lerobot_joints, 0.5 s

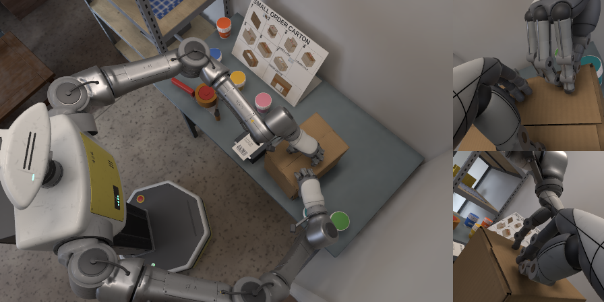R joints 64 42 -100 60 20 52 50, 709 -86 223, 8 63 -77, 10 76 64, 0, tips 18 48 133, 26 57 137, 6 52 135, -11 53 131. L joints 71 31 -83 82 54 -41 41, 744 -21 219, 1 -3 -100, -77 64 -3, 74, tips 11 -5 133, 25 -96 135, 6 -93 135, -11 -96 131. Torso joints 869. Base. Camera 459 -309 1374, 2 32 -95, 96 -27 -7
{"right_j1.pos": 64.0, "right_j2.pos": 41.8, "right_j3.pos": -99.5, "right_j4.pos": 59.7, "right_j5.pos": 19.6, "right_j6.pos": 52.2, "right_j7.pos": 50.4, "right_grip.pos": 0, "right_thumb_x.pos": 18.3, "right_thumb_y.pos": 48.3, "right_thumb_z.pos": 132.9, "right_index_x.pos": 26.1, "right_index_y.pos": 56.9, "right_index_z.pos": 136.5, "right_middle_x.pos": 6.0, "right_middle_y.pos": 52.2, "right_middle_z.pos": 134.5, "right_ring_x.pos": -11.1, "right_ring_y.pos": 53.3, "right_ring_z.pos": 130.9, "left_j1.pos": 71.0, "left_j2.pos": 30.7, "left_j3.pos": -83.0, "left_j4.pos": 81.9, "left_j5.pos": 53.7, "left_j6.pos": -40.6, "left_j7.pos": 40.7, "left_grip.pos": 71, "left_thumb_x.pos": 11.1, "left_thumb_y.pos": -4.5, "left_thumb_z.pos": 132.8, "left_index_x.pos": 24.7, "left_index_y.pos": -95.7, "left_index_z.pos": 135.3, "left_middle_x.pos": 6.3, "left_middle_y.pos": -93.5, "left_middle_z.pos": 134.7, "left_ring_x.pos": -11.5, "left_ring_y.pos": -96.1, "left_ring_z.pos": 131.2, "t1.pos": 869.0, "forward.pos": 0.0, "left.pos": 0.0, "turn_left.pos": 0.0}

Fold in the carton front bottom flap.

{"right_j1.pos": 52.7, "right_j2.pos": 59.3, "right_j3.pos": -87.0, "right_j4.pos": 99.2, "right_j5.pos": 16.8, "right_j6.pos": 13.5, "right_j7.pos": 46.1, "right_grip.pos": 32, "right_thumb_x.pos": 14.2, "right_thumb_y.pos": 24.3, "right_thumb_z.pos": 134.0, "right_index_x.pos": 24.7, "right_index_y.pos": 77.2, "right_index_z.pos": 135.0, "right_middle_x.pos": 6.1, "right_middle_y.pos": 76.6, "right_middle_z.pos": 135.1, "right_ring_x.pos": -11.1, "right_ring_y.pos": 74.3, "right_ring_z.pos": 131.2, "left_j1.pos": 70.0, "left_j2.pos": 30.7, "left_j3.pos": -83.0, "left_j4.pos": 81.8, "left_j5.pos": 52.3, "left_j6.pos": -39.8, "left_j7.pos": 41.1, "left_grip.pos": 74, "left_thumb_x.pos": 11.2, "left_thumb_y.pos": -3.8, "left_thumb_z.pos": 132.9, "left_index_x.pos": 24.7, "left_index_y.pos": -96.1, "left_index_z.pos": 135.1, "left_middle_x.pos": 6.3, "left_middle_y.pos": -96.7, "left_middle_z.pos": 135.7, "left_ring_x.pos": -11.4, "left_ring_y.pos": -96.0, "left_ring_z.pos": 131.2, "t1.pos": 868.7, "forward.pos": 0.0, "left.pos": 0.0, "turn_left.pos": 0.0}
